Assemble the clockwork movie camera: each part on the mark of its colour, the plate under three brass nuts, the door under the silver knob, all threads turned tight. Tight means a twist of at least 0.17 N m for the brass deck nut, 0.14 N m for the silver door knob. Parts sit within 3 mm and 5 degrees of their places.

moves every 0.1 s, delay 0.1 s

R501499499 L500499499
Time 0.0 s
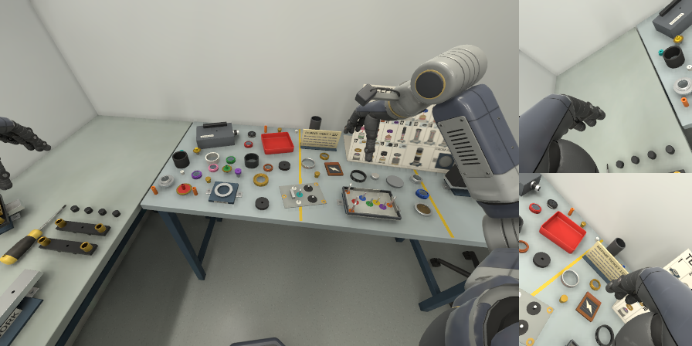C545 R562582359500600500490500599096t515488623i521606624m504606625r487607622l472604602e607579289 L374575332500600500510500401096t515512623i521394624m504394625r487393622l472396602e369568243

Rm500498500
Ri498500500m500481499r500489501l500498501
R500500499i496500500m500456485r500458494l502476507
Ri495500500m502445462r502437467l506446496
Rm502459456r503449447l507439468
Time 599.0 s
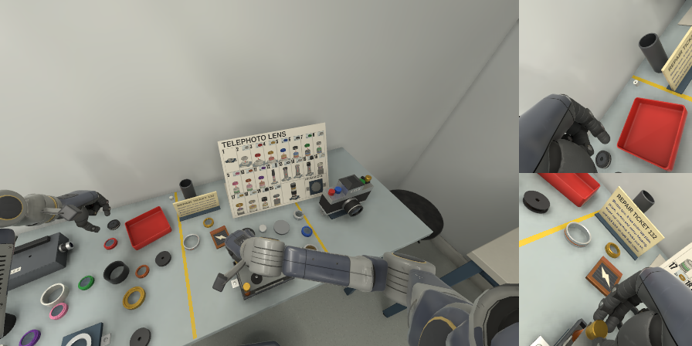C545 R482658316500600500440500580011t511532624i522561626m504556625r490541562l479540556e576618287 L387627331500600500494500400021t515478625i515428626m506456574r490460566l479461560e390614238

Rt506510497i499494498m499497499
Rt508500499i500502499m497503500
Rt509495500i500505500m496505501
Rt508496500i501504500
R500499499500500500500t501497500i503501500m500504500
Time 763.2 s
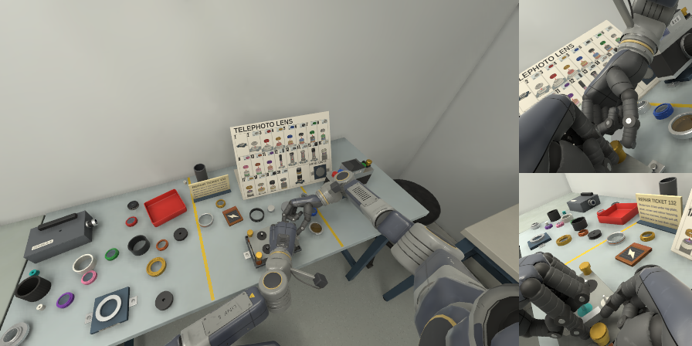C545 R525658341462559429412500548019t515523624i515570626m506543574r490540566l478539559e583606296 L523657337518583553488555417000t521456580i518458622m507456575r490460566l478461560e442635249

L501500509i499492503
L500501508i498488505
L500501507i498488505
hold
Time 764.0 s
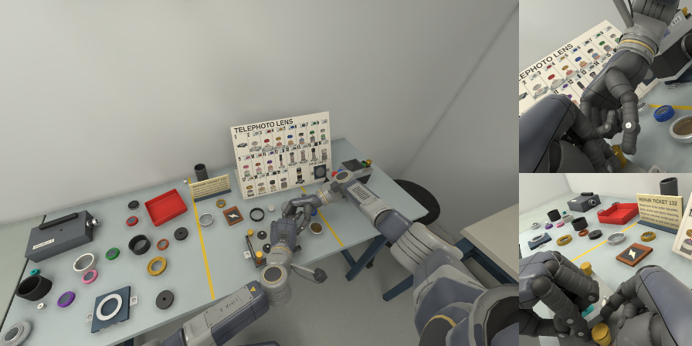C545 R525658342462559429412500548019t515523624i515570626m506543574r490540566l478539559e583606297 L523657339518583553487555417000t520457581i520465619m507456575r490460566l478461560e442635252

Rt500505500i500494500 L499501505i495477509
Ri500494500 L499501506i495475509
Rt500504500i500494500 L498501507i495474509
Rt500504500i500494500 L498502508i495472509
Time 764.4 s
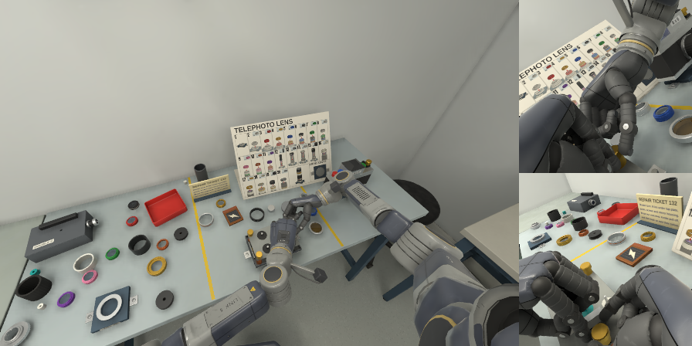C544 R525658342462559429412500548012t515527624i515564626m506543574r490540566l478539559e583606297 L524657339518583552487555417000t520457580i520465619m507456575r490460566l478461560e442635252

Rt500499500i500494500 Li494471509
Rt500501499i500497499 Li494469509
R500501501t502515496i503484494m500500499r500500499l501500499 L497502510i494467509
Rt503529489i505472486m500500497r500500497l501500497 L497502511i494466508
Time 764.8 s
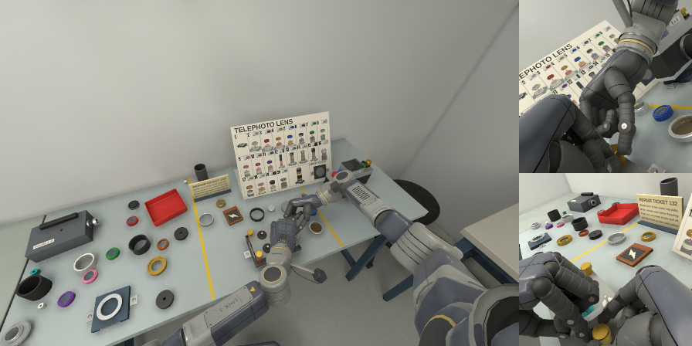C544 R525658342462559429412500548008t515529624i516560626m506544574r490540566l479539559e583606298 L524658339519583552487555417000t520457581i519463620m507456575r490460566l478461560e442635252

Rt505538483i508464479 L497503511i494465508
Rm500500497r500500497l501500497 L497503511
Ri506464479m500500497r500500497l501501497 L496503512i493464508
Rm500500497 Li493463508
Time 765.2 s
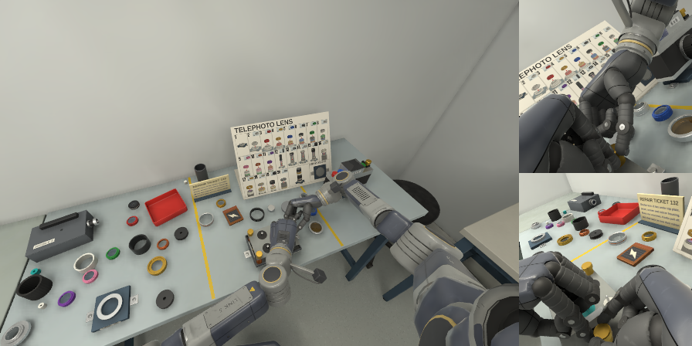C544 R525658342462559429412500547006t514531624i516559625m506544570r490540562l479539555e583606298 L524658339519583552487555418000t520457580i519462620m507456575r490460566l478461560e442635252

Rt505529488i506470485m500500497r500500497l500500498 Li493462508
Rt504521493i504477490m500500497r500501497l500500498 Li493461508
Rt503519493i502485493m500500497l500500498 Li493460508
Rt501516494i504483492m500500497r500501497l500501498
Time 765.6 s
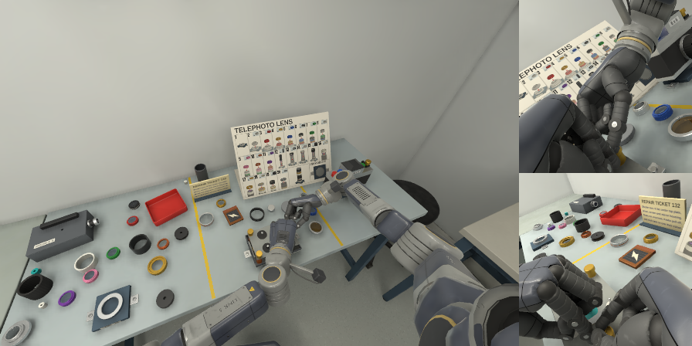C544 R525657342462559429412500547000t517538622i517552623m507544566r490541559l479540553e583606299 L524658340519583552487555418000t520456580i519462621m507456575r490460566l478461560e442635252

Rt501519492i504479489m500500497 Li493463508
Rt502523490i505476487r500501498l500501499 Li493462508
Rt503526487i506473484m500501498l500501499 Li493461508
Rt503527486i506472482r499501499 Li493460508
Rr499502499l500501500
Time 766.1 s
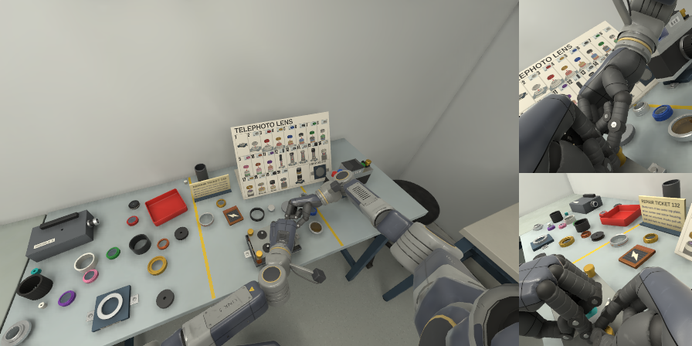C544 R525657342462559429412500547000t517539622i517552624m507545563r490542556l478541551e583606299 L523658340519583552487555418000t521456580i519461621m507456575r490460566l478461560e442635252

Li493461508
Li493462508
hold
R501502503500500500500 Li493461508
Li493460508
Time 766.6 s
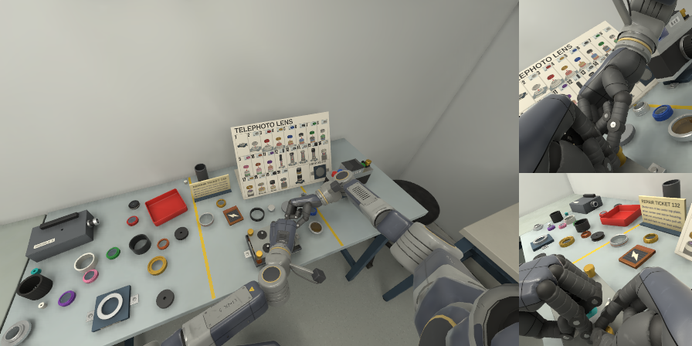C544 R524656342462559429412499547000t517539622i517552623m507545563r489543556l478542551e583606298 L523658340519583552487555418000t521456580i519462620m507456575r490460566l478461560e442635252

hold
Rt503526486
R500501503500500500500 Li493459510
hold
R500502503 Li493462510
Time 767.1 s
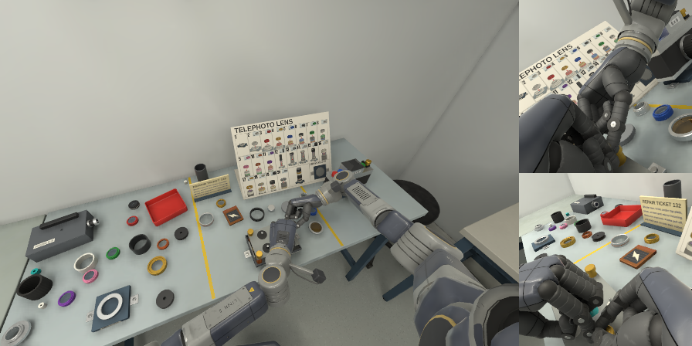C544 R524656342462558428412499547000t516540621i517552623m507545563r489543556l478542551e583606298 L523658339519583553487555418000t521456580i519461619m507456575r490460566l478461560e442635252

Li493462509
Li493463509
Li493464509
Rt503523489i505475485m500500501r500500501
Rt501510496i502489494m500499504r500500503l501499503 Li493464509
Rt499491502i499509501m500497506r501496506l501497505 Li494465509
Rt499483503i498518502m500499509r500497508l501498507
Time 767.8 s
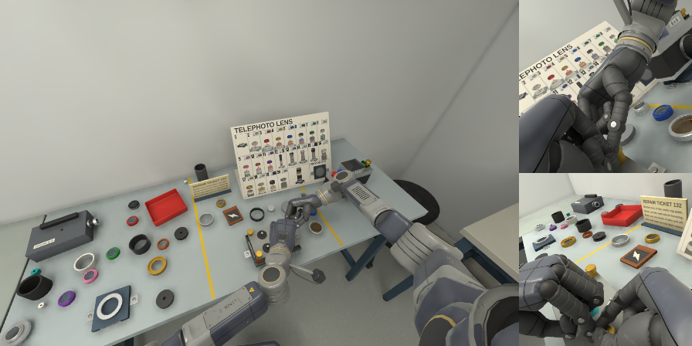C544 R524656342462558428412499547000t516540621i517553623m507543566r490542559l479540554e583606298 L523658340519583553487555418000t521456580i519462618m507456575r490460566l478461560e442635252

Rt498481503i497520502
Rt498482503r500500504l500500504 Li493465511
Ri500504500m499500502 Li493466511
Rt500499500i500499500
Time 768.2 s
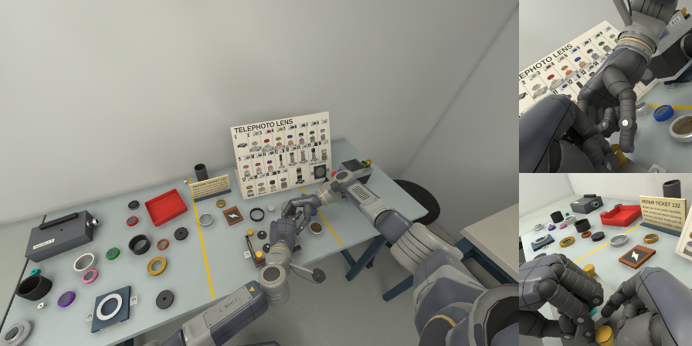C544 R524657342462559429412499547023t515520625i515572625m506543573r490540566l478539559e583606298 L523658340519583552487555418000t521456580i520463618m507456575r490460566l478461560e442635252

Rt500503499 Li494469510
hold
Rt500503500 Li494470511
Li494470511
R501502502 Li494471510
